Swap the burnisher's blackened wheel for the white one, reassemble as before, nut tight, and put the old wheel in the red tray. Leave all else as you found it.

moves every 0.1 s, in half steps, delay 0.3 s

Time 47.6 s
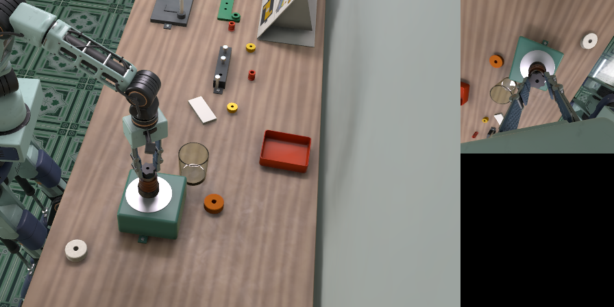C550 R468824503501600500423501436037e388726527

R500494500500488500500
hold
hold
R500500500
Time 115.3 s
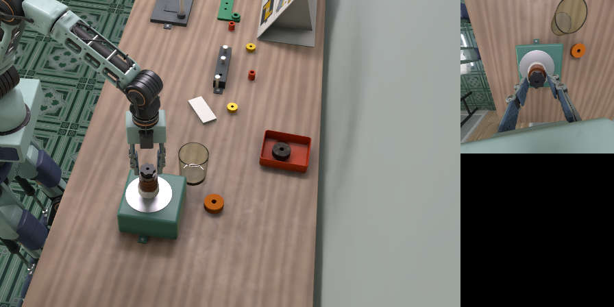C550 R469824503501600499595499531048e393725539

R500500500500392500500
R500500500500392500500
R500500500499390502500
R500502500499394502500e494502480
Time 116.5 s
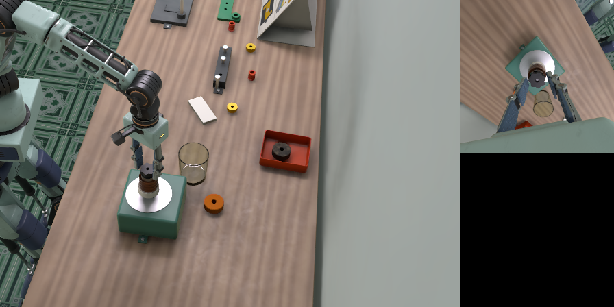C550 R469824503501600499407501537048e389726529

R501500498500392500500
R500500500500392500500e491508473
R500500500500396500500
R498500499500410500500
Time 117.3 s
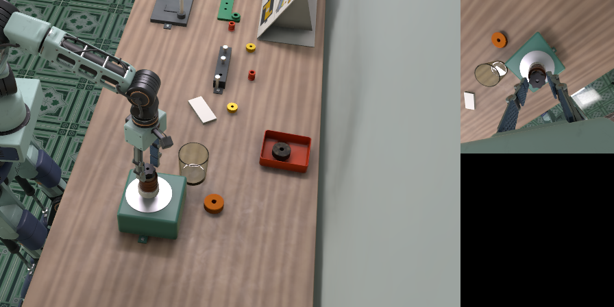C550 R468824503501600499455499411047e386728521

R500500500500600500500
R502500501500606500500
R502500501500608500500
R502500501500608500500
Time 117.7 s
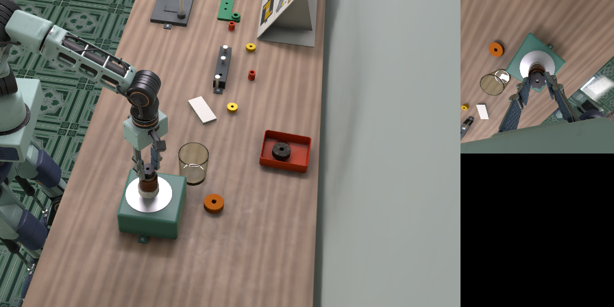C550 R468824503501600499417500444037e387727524

R502500501500606500500
R502500501500608500500
R502500501498608499500
R502500501498606499500
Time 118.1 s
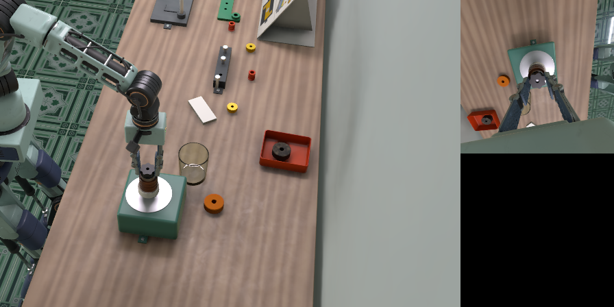C550 R468824503501600499405501533037e389726529

R502500501501608498500
R502500501499610497500e502498511
R503500502498608499500
R503500502500608500500
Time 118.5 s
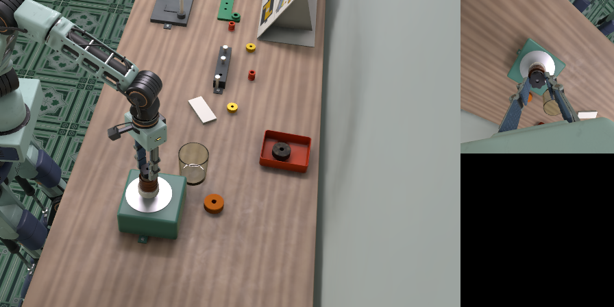C550 R468824503501600500450501587037e391725533

R503500499498606499500
R503500499498606499500
R503500499500610500500
R503500499500608500500
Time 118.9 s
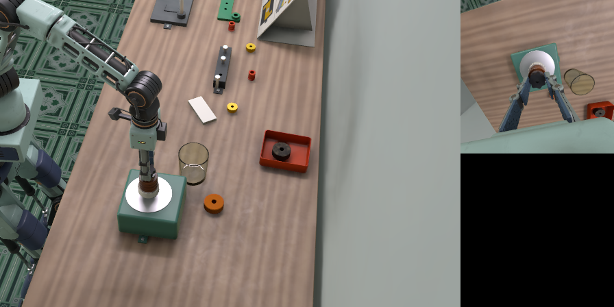C550 R468824503501600499529500596037e392725535

R503500499498606499500
R503500499498608499500
R503500499500608500500
R501500498500608500500
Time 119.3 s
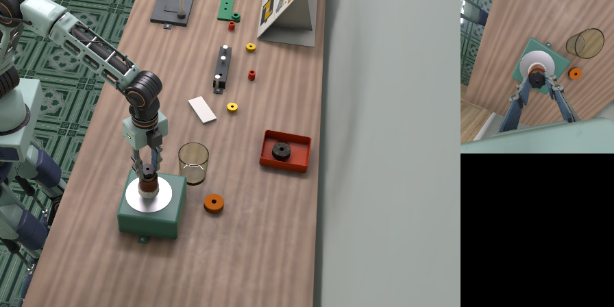C550 R468824503501600499594499535037e393725539

R501500498500606500500e503500507
R501500498500610500500
R501500498500608500500
R501500498500608500500
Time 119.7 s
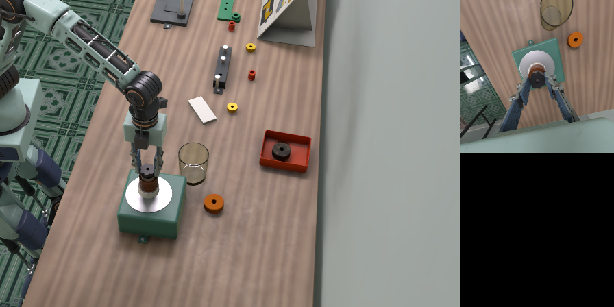C550 R468824503502600500589498455037e394725541

R500500500500606500500
R500500500500608500500
R500500500500604500500
R500500500500592500500
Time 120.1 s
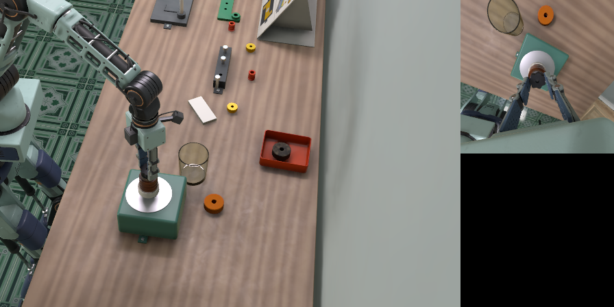C550 R469824503502600499538499407037e396725544

R500500500500568500500
R500500500500538500500
hold
hold
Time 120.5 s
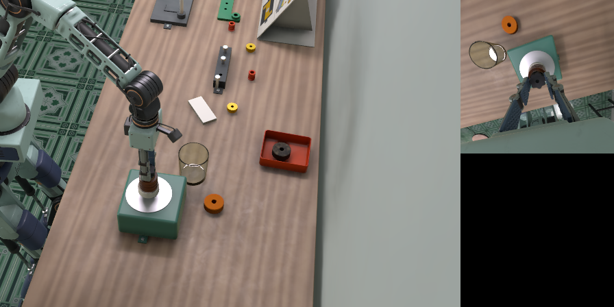C550 R469824503501600499472499404037e397725547

R500500500500472500510
R500500500500442500500
R500500500500418500500
R500500500502402501500
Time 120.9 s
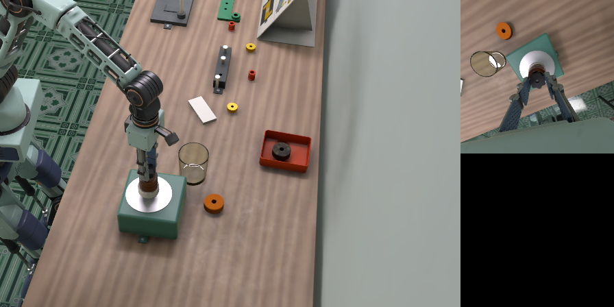C550 R469824503501600499480499402039e397725547

R499500502502394501500e492498480
R500500500500392500500
R498500499500392500500
R500500500500392500500
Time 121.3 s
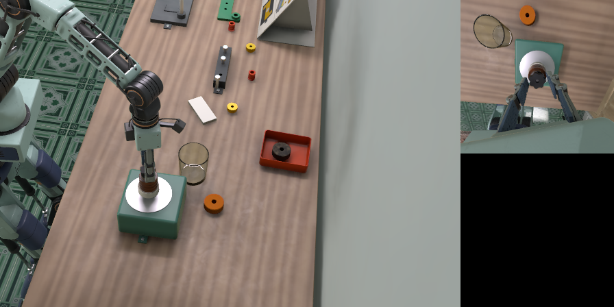C550 R469824503501600499552499415047e396725544

R500500500500394500500
R500500500500392500500
R500500500500392500500
R500500500500394500500
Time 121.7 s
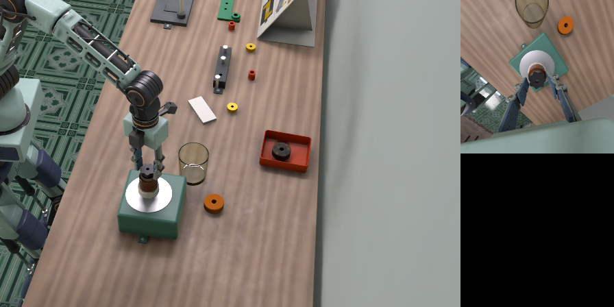C550 R468824503501600499598499480047e394725541

R500500500500392500500
R500500500502394501500
R500500500502392501500
R500500500500392500500
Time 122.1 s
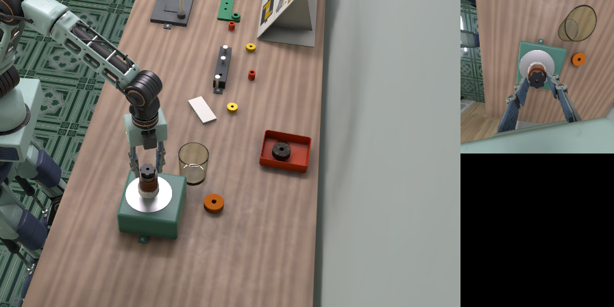C550 R468824503501600499582499558047e393725539

R500500500500392500500e490502482
R500500500500392500500
R501500498500392500500
R500500500500392500500
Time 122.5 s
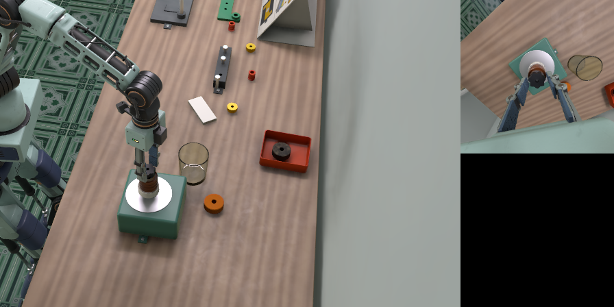C550 R468824503501600499514501599047e392725535

R500500500500392500500
R500500500500394500500
R500500500500392500500
R500500500500392500500
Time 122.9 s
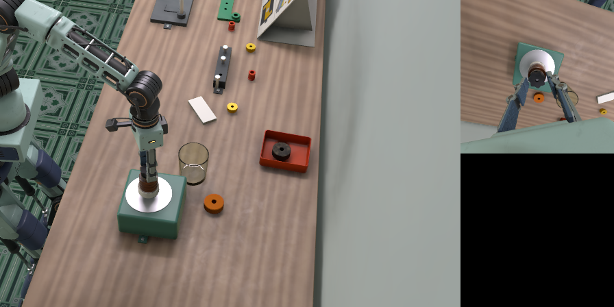C550 R469824503501600499445501584047e390726532

R500500500500394500500
R500500500500394500500
R500500500500394500500e491506477
R500500500500394500500
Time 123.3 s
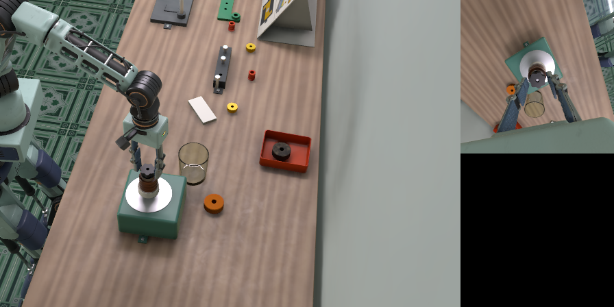C550 R469824503501600499401501517047e389726529

R500500500500392500500
R500500500500396500500
R500500500500412500500
R500500500500436500460
